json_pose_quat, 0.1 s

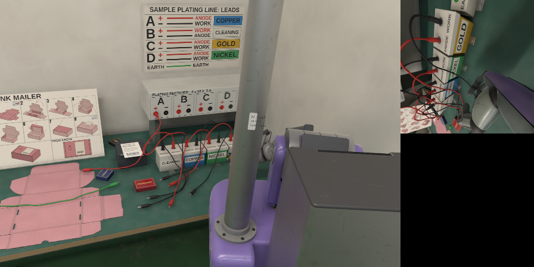R 582 141 99, 6 100 3, 39 1 -92, 5, tips 17 31 104, 18 65 105, 6 36 86, -8 31 78, -18 32 70. Base. Camera -589 265 819, 88 -1 -47, 2 -100 5
{"arm": {"position": [0.582, 0.141, 0.099], "rotation": [0.699, -0.686, -0.117, -0.162], "gripper": 0.005, "thumb": [0.017, 0.031, 0.104], "index": [0.018, 0.065, 0.105], "middle": [0.006, 0.036, 0.086], "ring": [-0.008, 0.031, 0.078], "little": [-0.018, 0.032, 0.070]}, "base": [0.000, 0.000, 0.000]}

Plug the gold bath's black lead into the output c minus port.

{"arm": {"position": [0.575, 0.151, 0.096], "rotation": [0.642, -0.695, -0.275, -0.167], "middle": [0.006, 0.036, 0.087]}}
